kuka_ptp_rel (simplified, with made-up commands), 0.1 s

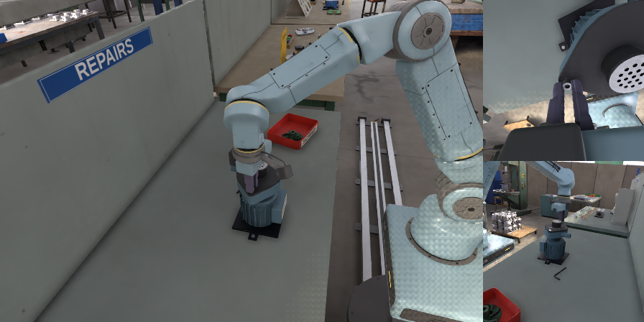R joints 5 26 30 95 -35 74 19, 540 144 186, 0 0 -100, -18 -98 0, 11. Torso joints 412. Camera 388 629 648, 26 -75 -61, -96 -29 -6

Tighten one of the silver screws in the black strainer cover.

PTP_REL {A1 -1.81, A2 -0.31, A3 -2.79, A4 -0.11, A5 1.45, A6 -0.23, A7 10.46}
GRIP(7.8)
